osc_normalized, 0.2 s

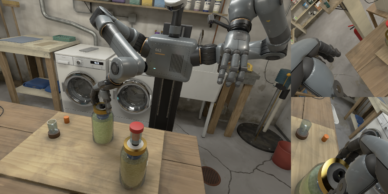R 562 -197 187, 1 -1 -100, -42 -91 0, 66, tips 16 2 124, 27 84 125, 6 85 124, -14 43 56. L 544 226 403, 0 0 -100, -100 0 0, 96, tips 17 13 122, 29 -106 123, 6 -107 125, -18 -107 121. Base. Camera 1100 114 563, -86 -20 -46, -28 96 9

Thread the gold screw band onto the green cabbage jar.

[0.000, 0.000, 0.006, 0.000, 0.000, 0.000, -0.12, -0.012, -0.152, 0.006, 0.006, 0.082, 0.006, 0.000, 0.075, 0.013, 0.000, 0.000, 0.000, 0.000, 0.000, 0.000, 0.000, 0.000, 0.000, -1.00, 0.000, 0.000, 0.000, 0.000, 0.000, 0.000, 0.000, 0.000, 0.000, 0.000, 0.000, 0.000, 0.000, 0.000, 0.000]
